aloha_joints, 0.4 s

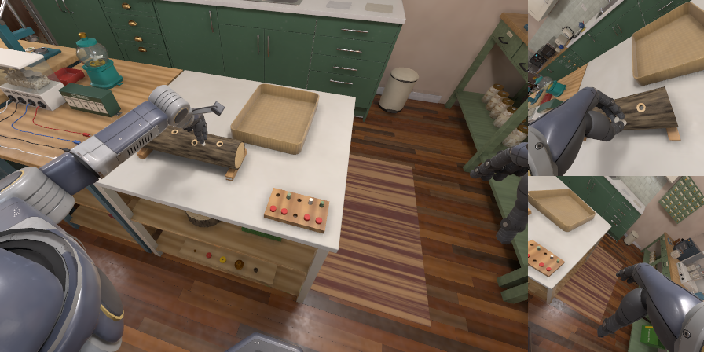R joints 72 90 -52 122 82 -98 46, 402 -258 364, 0 0 -100, 100 0 0, 96, tips 15 -12 123, 21 106 124, 4 106 125, -13 107 122, -28 104 102. L joints 58 72 -81 78 45 -63 45, 617 374 161, 5 -2 -100, -93 -36 -4, 1, tips 16 -38 124, 25 -53 125, 6 -56 125, -10 -42 56, -22 -42 51. Torso joints 633. Camera 108 21 670, 62 18 -77, 27 -96 0
[1.009, 1.250, -1.422, 1.360, 0.785, -1.096, 0.783, 0.01, 0.016, -0.038, 0.124, 0.025, -0.053, 0.125, 0.006, -0.056, 0.125, -0.010, -0.042, 0.056, -0.022, -0.042, 0.051, 1.252, 1.571, -0.901, 2.128, 1.434, -1.711, 0.800, 1.00, 0.015, -0.012, 0.123, 0.021, 0.106, 0.124, 0.004, 0.106, 0.125, -0.013, 0.107, 0.122, -0.028, 0.104, 0.102, 0.633]

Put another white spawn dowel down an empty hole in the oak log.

[0.949, 1.304, -1.366, 1.060, 0.797, -1.051, 0.784, 0.00, 0.017, -0.052, 0.119, 0.023, -0.047, 0.122, 0.006, -0.049, 0.122, -0.011, -0.042, 0.056, -0.021, -0.041, 0.051, 1.251, 1.574, -0.898, 2.125, 1.437, -1.713, 0.800, 1.00, 0.015, -0.012, 0.123, 0.021, 0.106, 0.124, 0.004, 0.106, 0.125, -0.013, 0.107, 0.122, -0.028, 0.104, 0.102, 0.632]
